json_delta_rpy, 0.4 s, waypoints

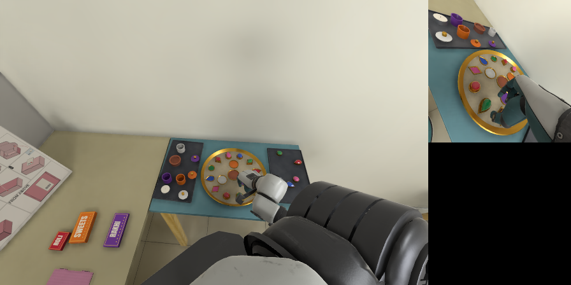R 264 -351 823, -1 1 -100, 98 -19 -1, 22, tips 15 21 124, 15 73 125, 6 43 74, -10 40 64, -21 39 59. Base. Head -36 50. Camera 51 -50 1547, 52 -37 -77, -58 -81 0

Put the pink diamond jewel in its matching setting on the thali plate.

{"arm": {"position": {"x": -57.0, "y": -111.3, "z": 0.3}, "rotation": {"roll": -0.5, "pitch": 0.0, "yaw": -29.4}, "thumb": {"thumb_x": 0.1, "thumb_y": 0.5, "thumb_z": 0.0}, "index": {"index_x": -0.1, "index_y": 0.5, "index_z": 0.0}, "middle": {"middle_x": 0.0, "middle_y": 0.2, "middle_z": 0.0}, "ring": {"ring_x": 0.0, "ring_y": 0.0, "ring_z": 0.8}, "little": {"little_x": -0.1, "little_y": -0.1, "little_z": 1.0}}, "base": {"forward": 0.1, "left": 0.1, "turn_left": 0.0}}
